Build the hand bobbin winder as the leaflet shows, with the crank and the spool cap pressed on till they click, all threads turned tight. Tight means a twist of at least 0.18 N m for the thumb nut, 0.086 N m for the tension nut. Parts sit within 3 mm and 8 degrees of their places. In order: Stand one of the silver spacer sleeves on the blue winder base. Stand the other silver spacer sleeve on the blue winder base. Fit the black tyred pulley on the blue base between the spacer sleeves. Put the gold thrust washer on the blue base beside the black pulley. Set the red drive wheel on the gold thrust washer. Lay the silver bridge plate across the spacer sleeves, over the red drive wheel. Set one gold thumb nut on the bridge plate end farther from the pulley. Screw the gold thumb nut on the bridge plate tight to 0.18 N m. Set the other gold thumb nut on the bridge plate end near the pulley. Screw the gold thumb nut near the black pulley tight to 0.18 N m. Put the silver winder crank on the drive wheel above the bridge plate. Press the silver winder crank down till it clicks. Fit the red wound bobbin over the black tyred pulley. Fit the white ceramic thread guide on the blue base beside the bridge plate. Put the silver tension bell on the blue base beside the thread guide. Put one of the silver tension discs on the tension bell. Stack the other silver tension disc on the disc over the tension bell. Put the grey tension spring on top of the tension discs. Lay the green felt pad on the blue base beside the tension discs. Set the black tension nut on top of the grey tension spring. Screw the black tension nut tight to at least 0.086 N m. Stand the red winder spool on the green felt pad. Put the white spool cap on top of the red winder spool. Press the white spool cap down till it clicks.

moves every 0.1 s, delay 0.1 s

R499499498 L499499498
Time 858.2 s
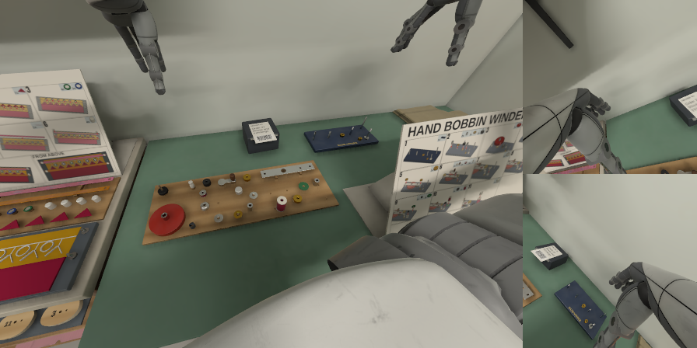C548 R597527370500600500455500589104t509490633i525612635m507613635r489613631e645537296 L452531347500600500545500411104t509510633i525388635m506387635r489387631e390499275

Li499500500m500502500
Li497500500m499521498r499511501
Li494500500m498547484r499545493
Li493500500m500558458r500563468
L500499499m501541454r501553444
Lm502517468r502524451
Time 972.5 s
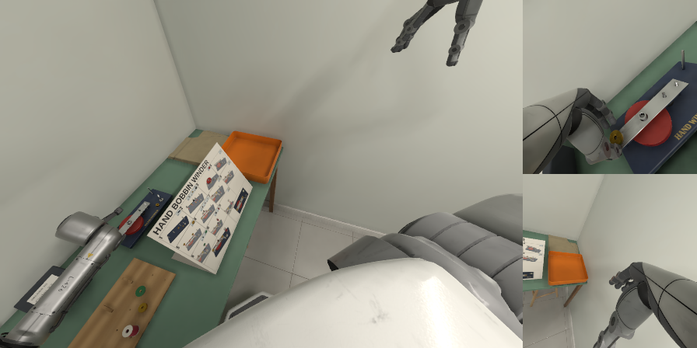C548 R597527371500600500455500589104t509490633i525612635m507613635r489613631e645537296 L357665316500600500589500454034t514478635i525427635m507427635r489457571e380616215

L509499488
L514500493t500498500
L514499500t500502500
L512500505
L510500510t500502500
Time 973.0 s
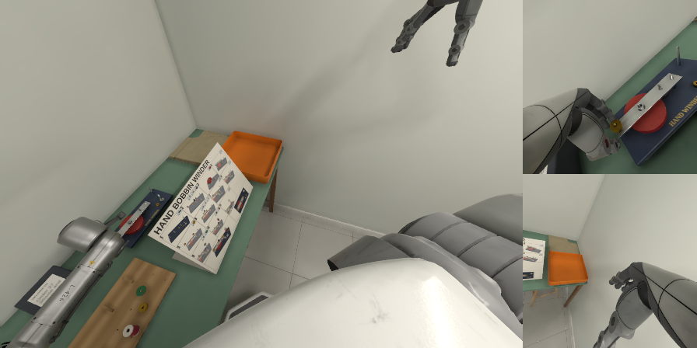C548 R598527371500600500455500589104t509490633i525612635m507613635r489613631e645537297 L362664313500600500589500454031t515470634i526420636m507427635r489457571e382618212

L506500512i500509498
L502500513i500509498
L495500511m500505499
L488499509i500499500m500505498e495494509
L485499502i500497501m500502500e494493503
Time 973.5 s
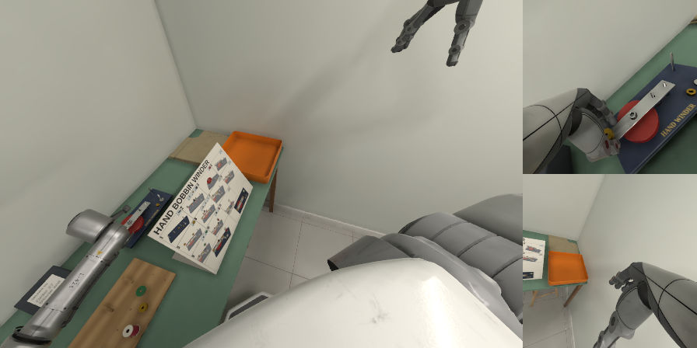C548 R598527371500600500455500589104t509490633i525612635m507613635r489613631e645537296 L361665319500600500589500453027t515471634i526430635m507427635r489457571e382617218

L488499495e495495496
L489499489m500499501
L489500486m500499500
L494500485t502491499
L502500486t502489499
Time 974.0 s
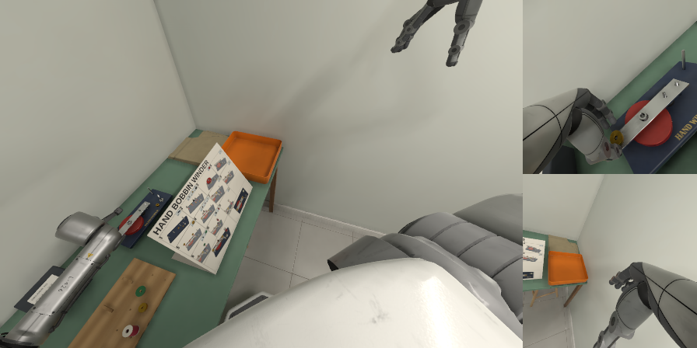C548 R597527371500600500455500589104t509490633i525612635m507613635r489613631e645537296 L357665316500600500589500454035t514478635i526427635m507427635r489457571e380616215

L506499489t502491499
Lt500497500
Lt500502500
hold
hold
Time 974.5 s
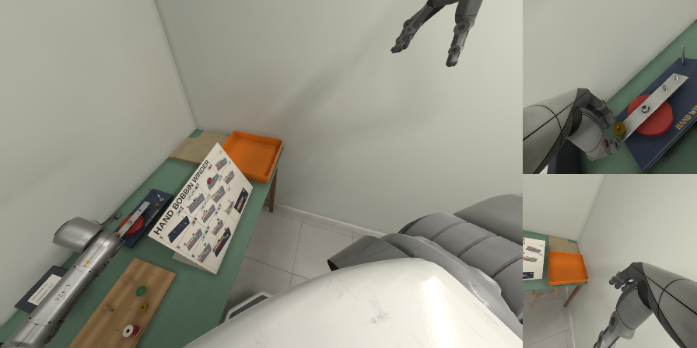C548 R598527371500600500455500589104t509490633i525612635m507613635r489613631e645537296 L359665313500600500589500453027t515470634i526427635m507427635r489457571e381616211

L506500498t500501500
L513500498t500501500
L513500502
L510500508i500504499
L508500511i500508499
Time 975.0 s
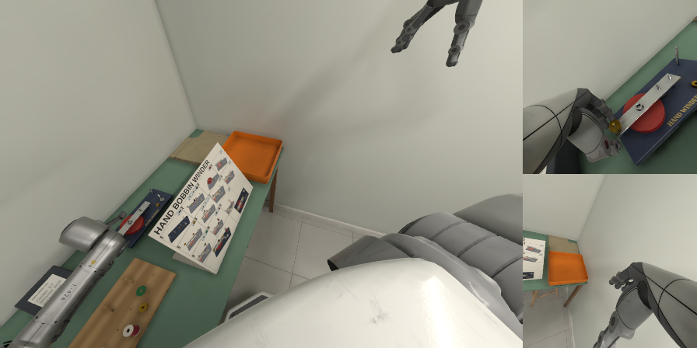C548 R598527371500600500455500589104t509490633i525612635m507613635r489613631e645537297 L363665313500600500589500454032t515472634i526420636m507427635r489457571e382618212

L506499512i499509499
L499500512i499507499m501505499
L491500511i500501499
L487499505i500498500m500505498
L486499498m500501500e493494499
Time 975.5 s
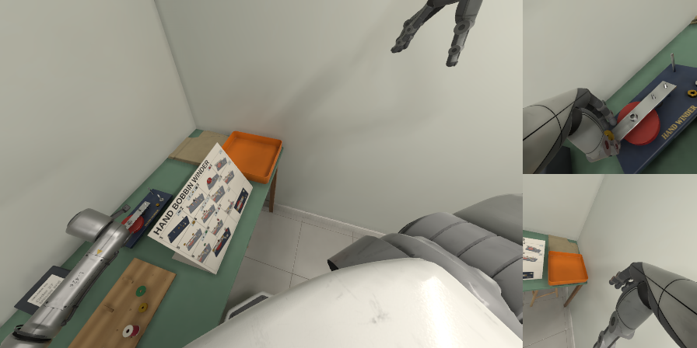C548 R598527371500600500455500589104t509490633i525612635m507613635r489613631e645537296 L360665319500600500589500453028t515472634i526429635m507428635r489457571e382617218

L488499492m500499500
L489499487
L492500485t501492499
L497500486t502490499
L505500488t502490499
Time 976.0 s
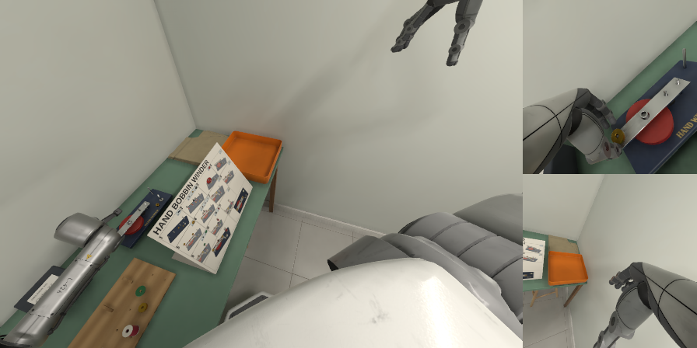C548 R597527371500600500455500589104t509490633i525612635m507613635r489613631e645537297 L357665315500600500589500454032t514476634i525427635m507427635r489457571e380616214

L513500490
L515499496t500500501
L512499502t499503500
L511500508
L509500511t500502500i500507499
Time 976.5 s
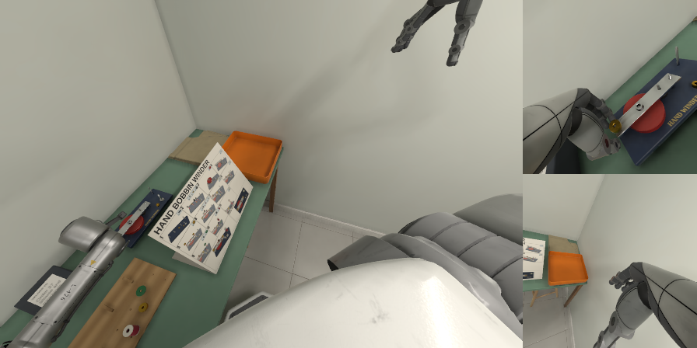C548 R598527371500600500455500589104t509490633i525612635m507613635r489613631e645537297 L363665314500600500589500454032t515471634i526420636m507426635r489457571e383618213

L504499513i500509499
L499500513i500508498m500505499
L492499510i500502500m500506499
L486499506i500498500m500505499e494493506
L485500498m500501500
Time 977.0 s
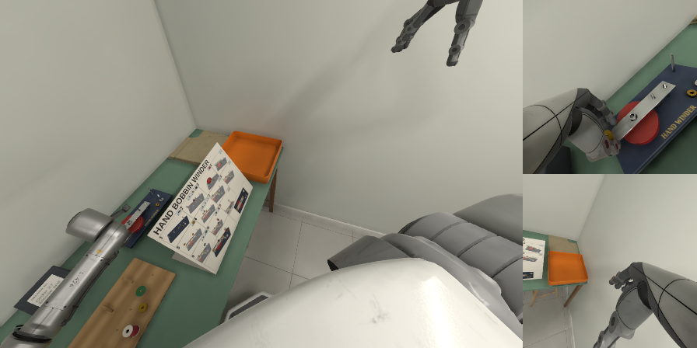C548 R598527371500600500455500589104t509490633i525612635m507613635r489613631e645537296 L361665319500600500589500453027t515472634i526429635m507427635r489457571e383618218

L488500492m500499500
L489499487
L491499485t501492499
L497500485t502489498
L506500487t502489498
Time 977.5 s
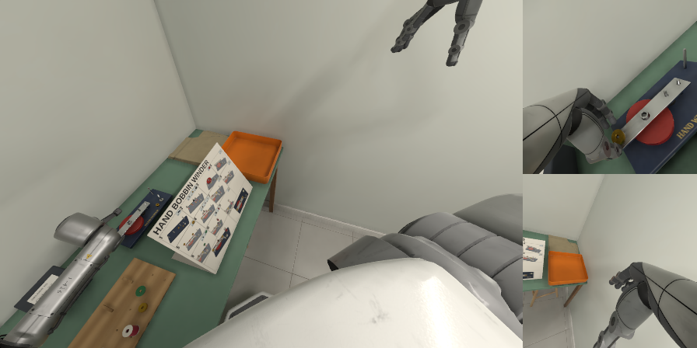C548 R597527371500600500455500589104t509490633i525612635m507613635r489613631e645537296 L357665315500600500589500454033t514476635i526427635m507427635r489457571e380616215

L513500491t501493499
L516500495t500500501
L513499502t499503501
L510500508t499504501
L508500511i499508499
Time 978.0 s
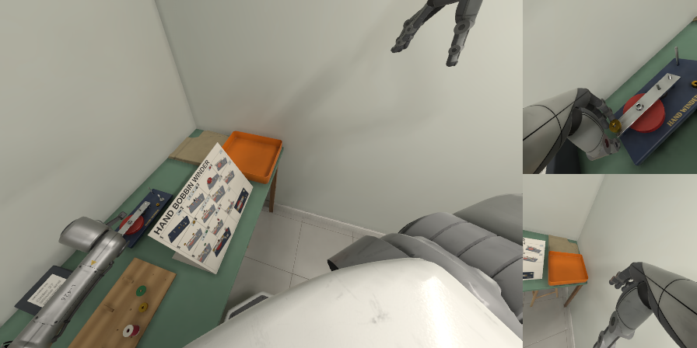C548 R598527371500600500455500589104t509490633i525612635m507613635r489613631e645537297 L363665313500600500589500454030t515470634i526420636m507427635r489457571e382618212

L506500512t500501500i499509499
L499500512i499508499
L491499511i500502500m501506499e496495511
L487499506i500498500m500505499e494493506
L486500499m500501500
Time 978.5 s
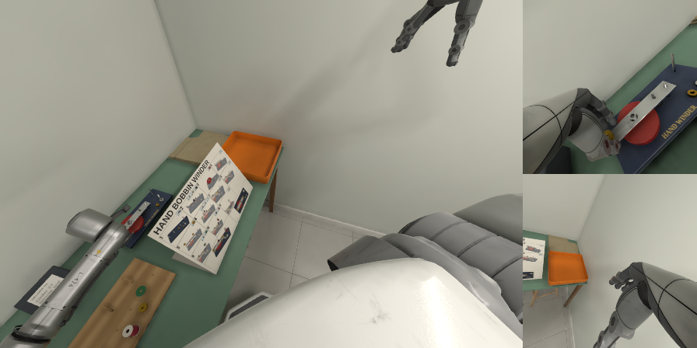C548 R598527371500600500455500589104t509490633i525612635m507613635r489613631e645537296 L361665319500600500589500453027t515472634i525430635m507427635r489457571e382618218

L488499492m500499500
L489499487
L492500485t501493499
L497500485t502490498
L505500488t502490498
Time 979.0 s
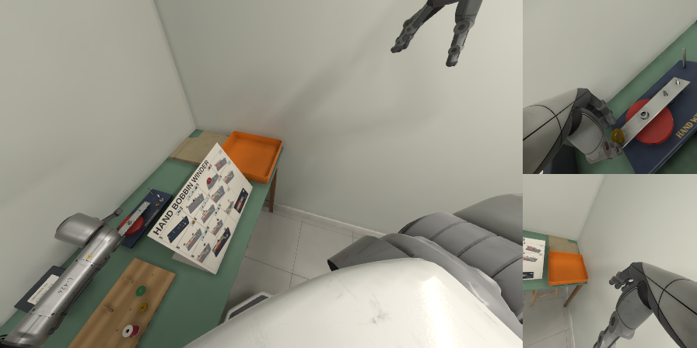C548 R597527371500600500455500589104t509490633i525612635m507613635r489613631e645537296 L357665315500600500589500454033t514476635i525427635m507427635r489457571e380616214

L512500490t501494499
L515499496t500501500
L512499502t499503501
L511500508
L509500511i500507499
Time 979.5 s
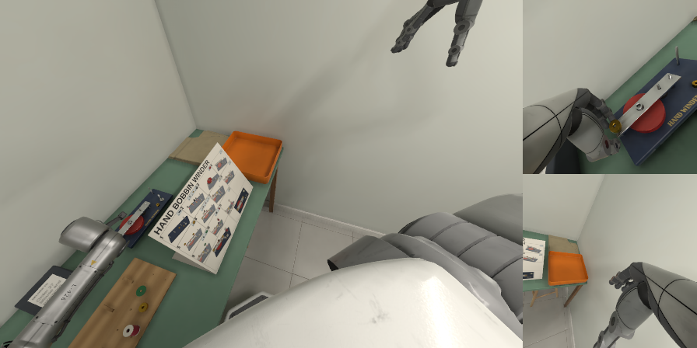C548 R598527371500600500455500589104t509490633i525612635m507613635r489613631e645537296 L362665313500600500589500454031t515471634i526420636m507427635r489457571e382618212

L504499513i500509499
L499500513i500508499m500505499
L492499510i500502500m500506499e496495510
L486499506i500498500m500504499
L485499498m500501500
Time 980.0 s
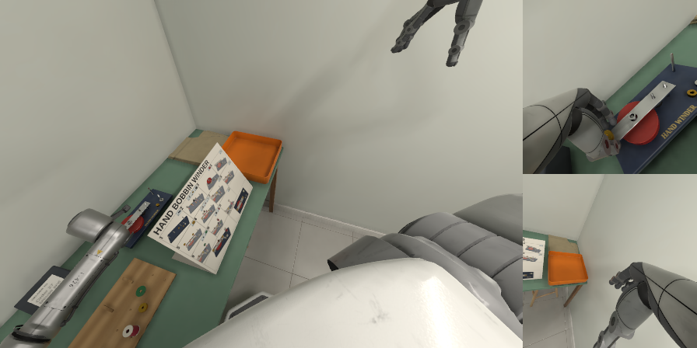C548 R598527371500600500455500589104t509490633i525612635m507613635r489613631e645537296 L361665319500600500589500453027t515472634i526430635m507428635r489457571e382618218

L488499492m500499500
L489500487
L491500485t501492499
L497500485t502489498
L505500487t502489498
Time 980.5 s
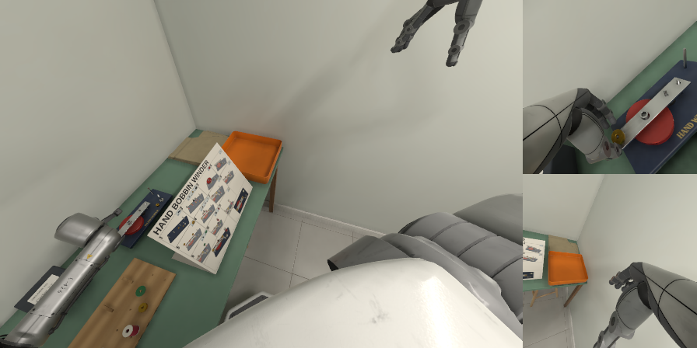C548 R597527371500600500455500589104t509490633i525612635m507613635r489613631e645537296 L357665315500600500589500454033t514476635i526427635m507427635r489457571e380616215

L506500492t501493499
Lt500500501
Lt499503501
hold
L501499498t500502500
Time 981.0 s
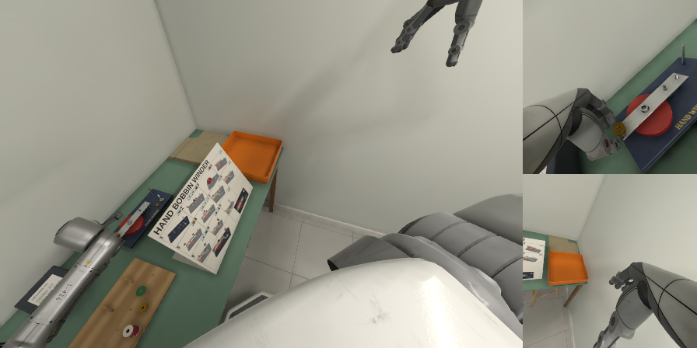C548 R598527371500600500455500589104t509490633i525612635m507613635r489613631e645537296 L359665313500600500589500453027t515470634i526427635m507427635r489457571e381617211

L507499497
L512499497t500501500
L512500502
L510500508
L509500511i500508499
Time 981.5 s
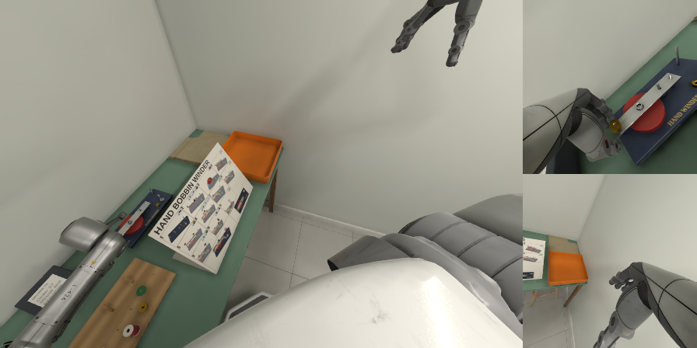C548 R598527371500600500455500589104t509490633i525612635m507613635r489613631e645537297 L363665313500600500589500454032t515472634i526420636m507427635r489457571e383618212

L507500512i499509499e500500513
L500500512i499508499
L492500511i500503500m501507499
L487499506i500499500m501506499
L485499500i500497500m500501500
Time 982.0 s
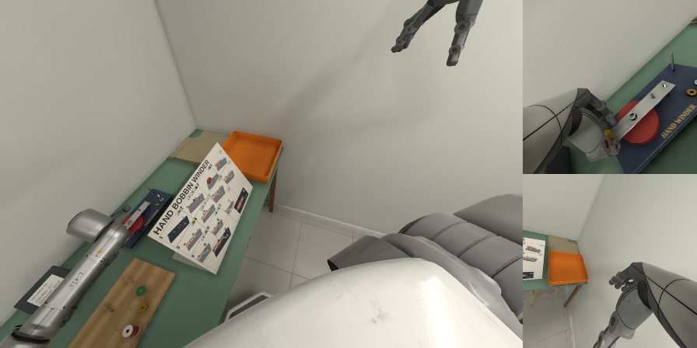C548 R598527371500600500455500589104t509490633i525612635m507613635r489613631e645537296 L361665319500600499589500453027t515472634i526430635m507428635r489457571e382617218

L487499494
L490499488
L492500485t501492499m500499500
L494500485t502490499
L502500487t502490498
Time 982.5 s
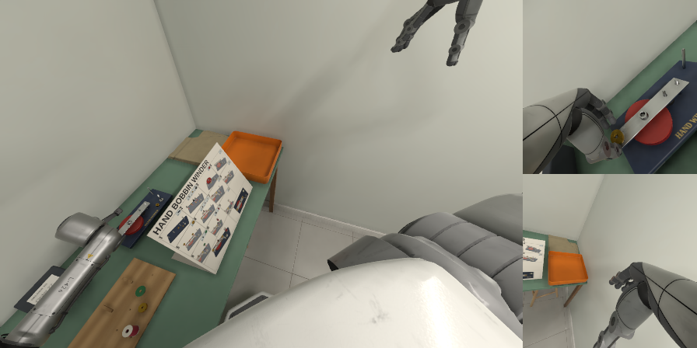C548 R597527371500600500455500589104t509490633i525612635m507613635r489613631e645537296 L357665315500600500589500454033t514477635i525427635m507427635r489457571e381616215

L511500490t501492499
L515500494t500499500
L514499500t500502500
L511499506t499504501i500502500e502501508
L509500510i500506499e502500512
